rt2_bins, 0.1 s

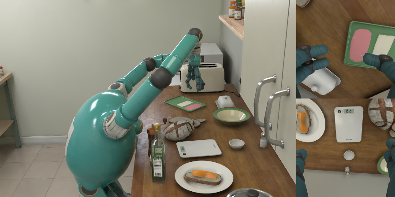R 452 -140 1302, 0 0 -100, 0 100 0, 126, tips 0 -75 146, 12 74 147, -12 74 147. L 583 404 1059, 2 -2 -100, -62 79 -2, 52, tips 0 35 132, 12 -34 133, -12 -34 133. Base. Camera 60 -1779 1867, 9 93 -36, 99 -11 -4

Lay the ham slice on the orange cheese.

0 128 128 128 128 128 128 0 128 128 128 128 128 128 128 128 128 128 128 128 128 128 128 151 128 128 128 128 128 128 128 128 128 130 131 132
